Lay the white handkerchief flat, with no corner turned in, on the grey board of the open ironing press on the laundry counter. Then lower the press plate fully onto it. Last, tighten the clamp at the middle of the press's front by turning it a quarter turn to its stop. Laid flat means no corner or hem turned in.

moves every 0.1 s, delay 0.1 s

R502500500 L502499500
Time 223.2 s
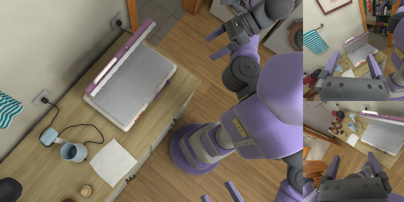C575 R539643326426562475498536593068e581657372 L536638235456515589583544534068e579682192

R500500497500499499500 L500500500
R496500493499496497497 L498500500501499498500
R490500485498492494500 L493501499503497495500
R485501478498489492495 L488501498505496493497
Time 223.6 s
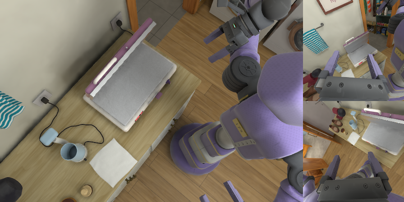C575 R537643324429565471496537593067e580656372 L535639235455515588584541536068e579682192

R482503473497487491500 L485501498506495492500
R481504471495486490500 L484502498506494491500
R482505470494486490500 L484503498506494490500
R483506469492487490496 L484503498507494490497
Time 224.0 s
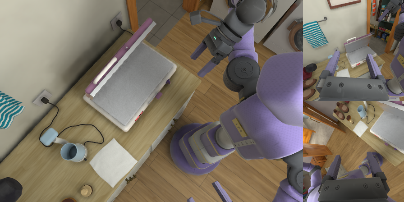C575 R528645312447572455484543589063e569648373 L527640234450513586585526545065e578682192

R485508469491487491500 L483503498507494490500
R486509469490488492500 L483504498506494490500
R485509469488489492500 L483505498506494490500
R486509470487489493496 L484506498506494490497
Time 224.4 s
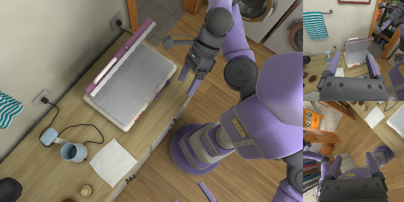C575 R521649298468571437475557578059e555646371 L518642233445513582583508555062e576682193

R487510470485490494500 L484506498507494490500
R487510471484492494500 L484506498507494490500
R488509472484494494500 L484507499506494490500
R488509474483495495496 L484508499506494490497
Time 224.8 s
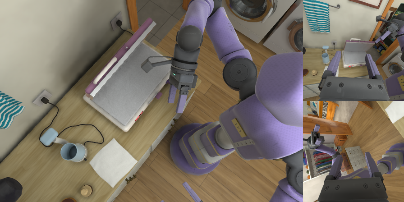C575 R514654285485558420473576559055e544650369 L510645232440514579578489562059e575682194

R488509475482497496500 L484508499507494490500
R487509477482499497500 L484508499507494490500
R487509478482501497500 L484509500506494490500
R487508480482503497496 L485510500506494489497
